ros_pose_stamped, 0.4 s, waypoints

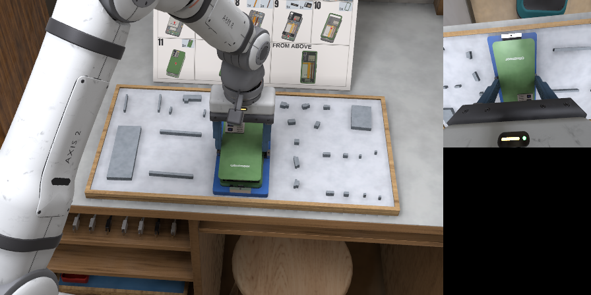R 544 -210 55, 0 0 -100, -12 99 0, 75. Base. Camera -281 -346 912, 68 14 -72, 19 -98 -1
pose: {position: {x: 0.5436, y: -0.2100, z: 0.0555}, orientation: {x: 0.060, y: -0.998, z: -0.001, w: 0.000}}
gripper: {position: 0.0748}
base: {forward: 0.0000, left: 0.0000, turn_left: 0.000}

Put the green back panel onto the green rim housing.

pose: {position: {x: 0.5446, y: -0.2130, z: 0.0511}, orientation: {x: 0.056, y: -0.998, z: -0.001, w: 0.000}}
gripper: {position: 0.0651}
